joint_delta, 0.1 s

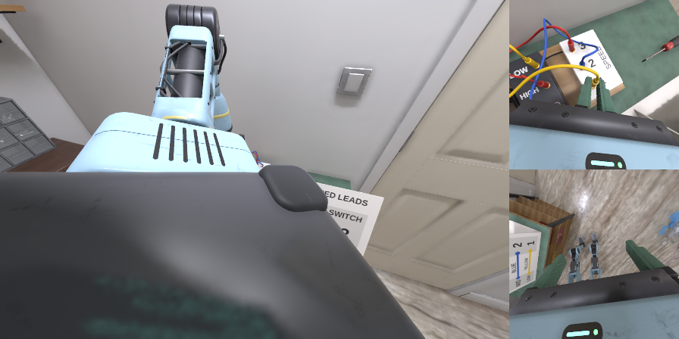R joints -16 147 45 116 -49 69 -124, 389 -187 361, 0 0 -100, 0 -100 0, 110. L joints -6 126 -67 120 -69 -40 -172, 232 618 113, 61 14 -78, 24 -97 1, 11. Torso joints 481. Base. Head 72 42. Camera 85 80 610, 23 71 -67, 95 -31 0

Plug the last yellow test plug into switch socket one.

R507498502501502503501500 L494502503502503493500490 T498 B500500500
